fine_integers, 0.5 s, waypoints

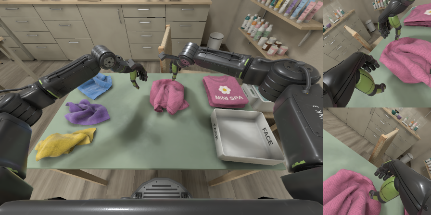R 662 -61 93, 8 11 -99, 99 8 8, 44, tips 15 17 124, 21 76 125, 4 76 125, -13 77 121, -28 79 109. L 582 104 104, -4 -19 -98, -88 47 -6, 49, tips 15 -15 124, 21 -79 125, 4 -79 125, -12 -79 121, -28 -82 109. Base. Head 0 52. Camera 99 1 520, 61 0 -79, 0 -100 0
66178,-6105,9302,-21043,-22975,-2069,4366,1465,1745,12410,2107,7613,12521,359,7609,12511,-1286,7662,12144,-2776,7879,10935,58205,10428,10430,15449,-25776,2158,4856,1477,-1529,12434,2101,-7882,12532,397,-7887,12508,-1225,-7899,12147,-2778,-8151,10941,0,0,0,-15,9062

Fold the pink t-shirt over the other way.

64580,-11403,9463,-19408,-23205,-3033,5151,1466,1402,12410,2108,7992,12520,358,7990,12512,-1287,8043,12141,-2775,8171,10933,64465,4690,9659,18895,-23565,2981,5219,1476,-1292,12434,2101,-8031,12533,398,-8024,12507,-1224,-8084,12148,-2771,-8193,10937,0,-14,1,-19,9062
